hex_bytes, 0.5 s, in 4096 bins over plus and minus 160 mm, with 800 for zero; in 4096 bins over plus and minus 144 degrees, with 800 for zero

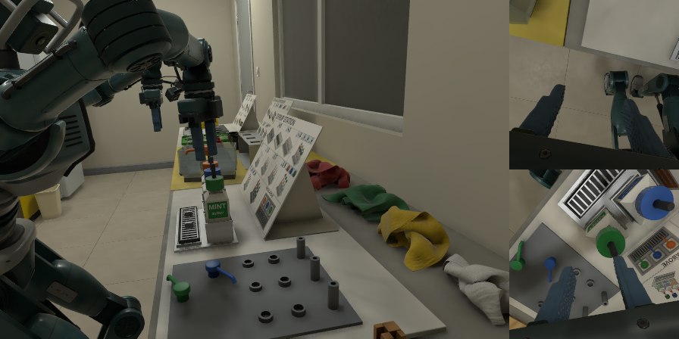R -116 156 756, 3 100 0, 36 -1 93, 44. L -329 140 1148, 1 100 0, 19 0 -98, 65. Base. Camera 392, -1 26 97, 100 5 0

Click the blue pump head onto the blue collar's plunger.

54D2EBBE980980399E998800800800800800800687800800800
